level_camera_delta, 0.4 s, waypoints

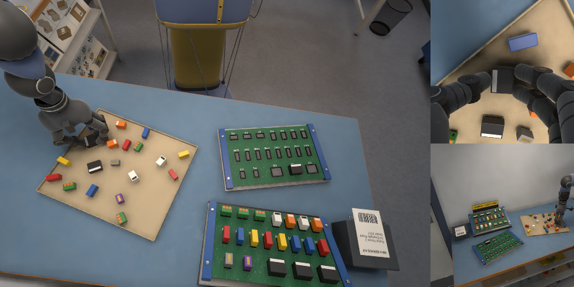R -328 626 300, 0 100 0, 88 0 47, 28, tips 0 -26 176, 15 25 178, -15 25 178. Camera 657, 8 90 43, 100 -9 0

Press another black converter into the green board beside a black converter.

R500497500500500500508t500497500i500503500m500503500
